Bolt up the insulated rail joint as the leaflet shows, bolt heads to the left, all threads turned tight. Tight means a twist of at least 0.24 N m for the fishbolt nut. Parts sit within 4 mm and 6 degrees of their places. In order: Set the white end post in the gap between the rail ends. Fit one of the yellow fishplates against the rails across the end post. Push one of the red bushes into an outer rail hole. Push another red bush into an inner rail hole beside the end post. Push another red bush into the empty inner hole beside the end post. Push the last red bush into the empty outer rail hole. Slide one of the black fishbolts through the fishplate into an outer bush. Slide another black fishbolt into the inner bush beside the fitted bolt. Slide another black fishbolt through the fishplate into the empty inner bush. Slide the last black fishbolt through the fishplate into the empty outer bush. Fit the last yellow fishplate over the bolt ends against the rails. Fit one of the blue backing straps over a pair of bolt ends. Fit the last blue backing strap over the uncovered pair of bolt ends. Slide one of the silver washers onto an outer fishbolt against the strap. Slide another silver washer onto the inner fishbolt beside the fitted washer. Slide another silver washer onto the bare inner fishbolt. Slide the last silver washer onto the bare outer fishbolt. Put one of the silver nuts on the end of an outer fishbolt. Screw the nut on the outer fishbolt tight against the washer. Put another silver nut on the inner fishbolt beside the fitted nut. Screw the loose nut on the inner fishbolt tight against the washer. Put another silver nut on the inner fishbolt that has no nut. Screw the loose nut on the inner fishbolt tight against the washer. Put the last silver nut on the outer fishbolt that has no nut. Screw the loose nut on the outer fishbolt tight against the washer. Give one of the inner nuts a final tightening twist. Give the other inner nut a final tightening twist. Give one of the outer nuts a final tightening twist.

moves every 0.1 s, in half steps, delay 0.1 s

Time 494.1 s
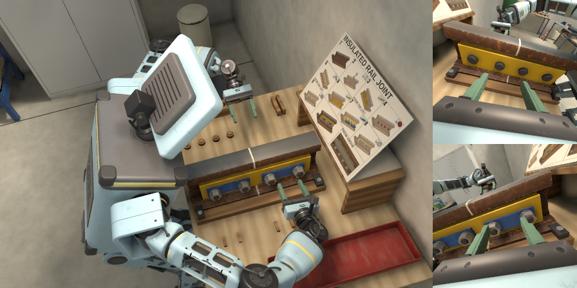C552 R530790423477515596597510522070e499747323 L496782492522542412403500475070e412753570

R438444432484496479500
R460466458489498488500
R487488485
hold
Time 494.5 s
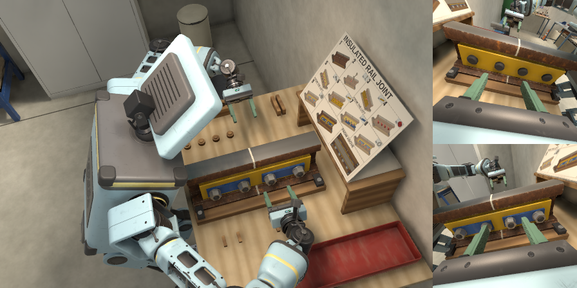C552 R520781411478526594597500523070e486737306 L496782492522542412403500475070e412753570

hold
hold
hold
hold
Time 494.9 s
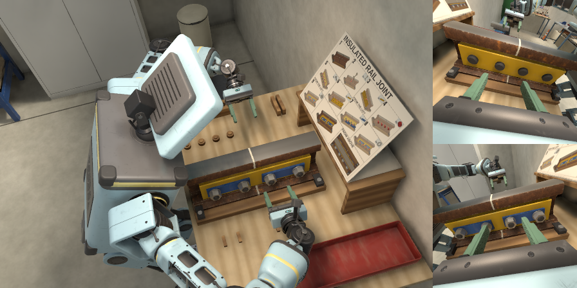C552 R520781411478526594597500523070e486736306 L496782492522542412403500475070e412753570

hold
hold
hold
hold
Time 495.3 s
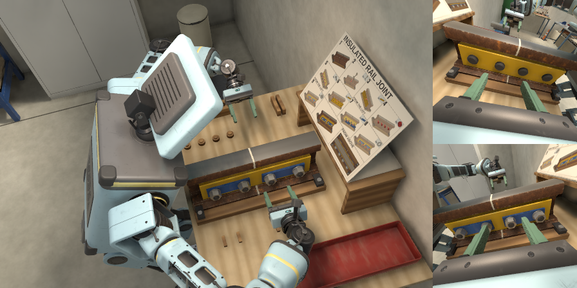C552 R520781411477526594597500523070e486736306 L496782492522542412403500475070e412753570

hold
hold
hold
hold
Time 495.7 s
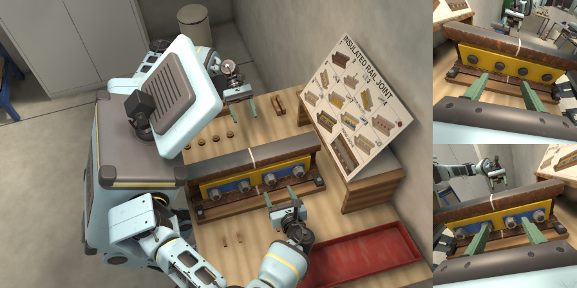C552 R520781411477526594597500523070e486736306 L496782492522542412403500475070e412753570

done
